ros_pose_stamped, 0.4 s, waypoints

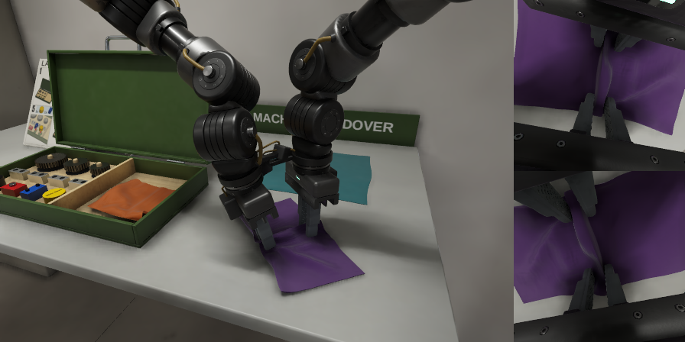R 455 -60 15, 1 0 -100, 56 83 0, 17. L 379 -16 16, 24 -16 -96, -56 -83 0, 17. Base. Camera -8 -280 367, 73 53 -42, 58 -82 -2
right_pose: {position: {x: 0.4547, y: -0.0605, z: 0.0145}, orientation: {x: 0.293, y: 0.956, z: 0.000, w: 0.003}}
right_gripper: {position: 0.0173}
left_pose: {position: {x: 0.3787, y: -0.0157, z: 0.0165}, orientation: {x: 0.947, y: -0.287, z: 0.138, w: 0.044}}
left_gripper: {position: 0.0170}
base: {forward: 0.0000, left: 0.0000, turn_left: 0.000}

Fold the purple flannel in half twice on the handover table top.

right_pose: {position: {x: 0.4562, y: -0.0605, z: 0.0124}, orientation: {x: 0.292, y: 0.956, z: 0.001, w: 0.000}}
right_gripper: {position: 0.0123}
left_pose: {position: {x: 0.3792, y: -0.0138, z: 0.0133}, orientation: {x: 0.947, y: -0.288, z: 0.136, w: 0.041}}
left_gripper: {position: 0.0118}
